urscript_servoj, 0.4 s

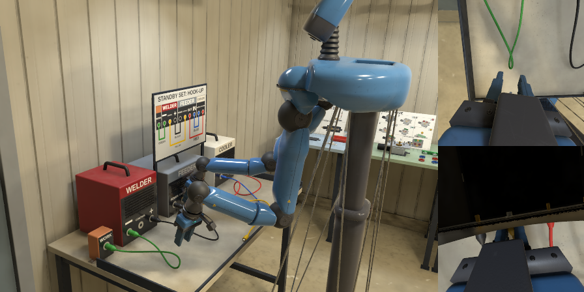R joints -19 27 63 -10 -67 24, 664 -54 903, 42 -2 -91, -6 -100 -1, 17. L joints 38 -2 119 16 -103 -48, 409 399 982, 33 -8 -94, -25 -97 0, 34. Torso joints 785. Base. Camera -243 1452 1713, 42 -86 -29, -89 -45 3
servoj([-0.3283, 0.4752, 1.0938, -0.1707, -1.1645, 0.4276]) # right
rq_move(209) # right
servoj([0.6695, -0.0387, 2.0690, 0.2810, -1.8027, -0.8300]) # left
rq_move(162) # left
set_torso([0.785])
set_base([0.000, 0.000, 0.0000])

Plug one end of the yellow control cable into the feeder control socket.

servoj([-0.3277, 0.4770, 1.0923, -0.1701, -1.1652, 0.4268]) # right
rq_move(171) # right
servoj([0.6343, -0.0835, 2.1162, 0.2530, -1.7796, -0.7309]) # left
rq_move(170) # left
set_base([0.000, 0.000, -0.0001])
